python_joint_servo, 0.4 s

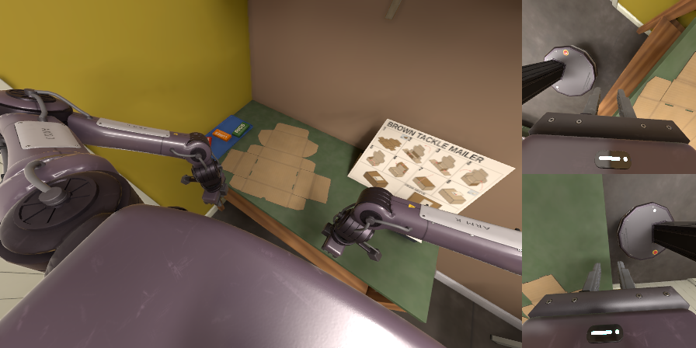R joints 80 34 -113 115 -67 -19 87, 330 -113 110, 0 0 -100, -99 13 0, 30. L joints 80 81 -117 125 -59 -22 58, 283 315 111, 0 0 -100, 94 34 0, 30. Torso joints 903. Base. Head 29 57. Camera 106 30 751, 47 26 -84, 48 -88 0
right.servo_j([1.401, 0.586, -1.979, 2.003, -1.166, -0.330, 1.513])
right.gripper.move(0.030)
left.servo_j([1.390, 1.407, -2.045, 2.176, -1.024, -0.378, 1.020])
left.gripper.move(0.030)
torso.move(0.903)
base.move(0.000, 0.000, 0.000)
head.move(0.504, 1.003)

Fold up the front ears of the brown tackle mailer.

right.servo_j([1.401, 0.589, -1.980, 2.014, -1.168, -0.336, 1.520])
left.servo_j([1.389, 1.414, -2.046, 2.187, -1.023, -0.385, 1.022])
base.move(0.079, 0.042, 0.010)
